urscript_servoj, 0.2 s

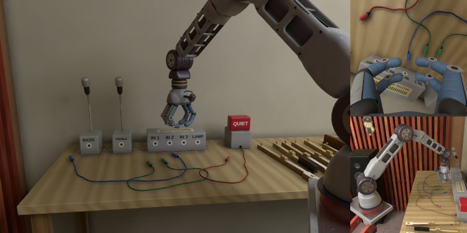R joints 28 40 88 0 52 -89, 835 -291 132, 0 0 -100, 48 88 0, 25, tips 18 -21 130, 18 20 131, -18 20 131, -18 -21 131. Torso joints 406. Base. Camera 422 625 396, 41 -88 -22, -91 -42 0
servoj([0.4867, 0.6976, 1.5414, 0.0043, 0.9014, -1.5598])
rq_move(204)
set_thumb([0.018, -0.021, 0.130])
set_index([0.018, 0.020, 0.131])
set_middle([-0.018, 0.020, 0.131])
set_ring([-0.018, -0.021, 0.131])
set_torso([0.406])
set_base([0.000, 0.000, 0.0000])

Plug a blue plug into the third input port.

servoj([0.4951, 0.6772, 1.5740, 0.0038, 0.8899, -1.5679])
set_thumb([0.018, -0.020, 0.130])
set_ring([-0.018, -0.020, 0.131])
set_torso([0.380])
set_base([0.000, 0.000, 0.0004])
